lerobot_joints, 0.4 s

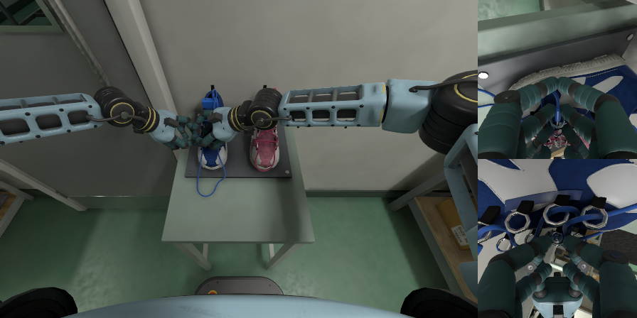R joints 94 23 -110 95 -86 19 60, 523 108 939, 24 74 -62, -93 0 -36, 12, tips 19 -14 131, 19 14 131, -19 14 131, -19 -14 131. L joints 103 56 -120 107 -81 35 37, 537 151 904, 32 -48 -82, 93 -2 37, 0, tips 19 6 130, 19 -6 130, -19 -8 131, -19 10 131. Torso joints 681. Base. Head 0 55. Camera 142 1 1371, 56 0 -83, 0 -100 0
{"right_j1.pos": 93.9, "right_j2.pos": 23.1, "right_j3.pos": -110.1, "right_j4.pos": 94.9, "right_j5.pos": -86.2, "right_j6.pos": 19.5, "right_j7.pos": 59.8, "right_grip.pos": 11, "right_thumb_x.pos": 18.7, "right_thumb_y.pos": -13.8, "right_thumb_z.pos": 131.5, "right_index_x.pos": 18.6, "right_index_y.pos": 14.4, "right_index_z.pos": 131.2, "right_middle_x.pos": -18.6, "right_middle_y.pos": 14.1, "right_middle_z.pos": 130.9, "right_ring_x.pos": -18.6, "right_ring_y.pos": -14.5, "right_ring_z.pos": 130.8, "left_j1.pos": 102.9, "left_j2.pos": 56.2, "left_j3.pos": -119.9, "left_j4.pos": 106.9, "left_j5.pos": -81.5, "left_j6.pos": 34.8, "left_j7.pos": 37.1, "left_grip.pos": 0, "left_thumb_x.pos": 18.8, "left_thumb_y.pos": 6.4, "left_thumb_z.pos": 130.1, "left_index_x.pos": 18.6, "left_index_y.pos": -5.6, "left_index_z.pos": 130.0, "left_middle_x.pos": -18.6, "left_middle_y.pos": -8.4, "left_middle_z.pos": 131.0, "left_ring_x.pos": -18.6, "left_ring_y.pos": 10.2, "left_ring_z.pos": 131.1, "t1.pos": 681.4, "forward.pos": 0.0, "left.pos": 0.0, "turn_left.pos": 0.0, "pan.pos": 0.1, "tilt.pos": 55.0}

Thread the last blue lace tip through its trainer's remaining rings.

{"right_j1.pos": 93.5, "right_j2.pos": 23.1, "right_j3.pos": -110.0, "right_j4.pos": 94.5, "right_j5.pos": -86.0, "right_j6.pos": 19.4, "right_j7.pos": 59.2, "right_grip.pos": 11, "right_thumb_x.pos": 18.7, "right_thumb_y.pos": -13.7, "right_thumb_z.pos": 131.5, "right_index_x.pos": 18.6, "right_index_y.pos": 14.4, "right_index_z.pos": 131.2, "right_middle_x.pos": -18.6, "right_middle_y.pos": 14.1, "right_middle_z.pos": 130.9, "right_ring_x.pos": -18.6, "right_ring_y.pos": -13.7, "right_ring_z.pos": 131.0, "left_j1.pos": 103.3, "left_j2.pos": 55.4, "left_j3.pos": -119.9, "left_j4.pos": 107.4, "left_j5.pos": -82.3, "left_j6.pos": 34.8, "left_j7.pos": 38.9, "left_grip.pos": 0, "left_thumb_x.pos": 18.8, "left_thumb_y.pos": 1.7, "left_thumb_z.pos": 128.1, "left_index_x.pos": 18.6, "left_index_y.pos": 2.2, "left_index_z.pos": 126.2, "left_middle_x.pos": -18.6, "left_middle_y.pos": 2.5, "left_middle_z.pos": 126.1, "left_ring_x.pos": -18.6, "left_ring_y.pos": -0.4, "left_ring_z.pos": 126.9, "t1.pos": 681.4, "forward.pos": 0.0, "left.pos": 0.1, "turn_left.pos": 0.0, "pan.pos": 0.1, "tilt.pos": 54.9}
